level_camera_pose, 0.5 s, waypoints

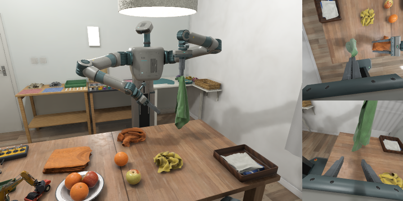R 39 487 1251, 71 67 22, 30 0 -95, 71. L 216 235 1305, 1 100 0, -96 1 -30, 1. Base. Camera 712, 0 32 95, 100 0 0
R510622563571567522530500405071 L554559576501600500404501470001 B500500500

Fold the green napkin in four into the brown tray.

R515622564575560526533500406057 L554559576501600500404501471000
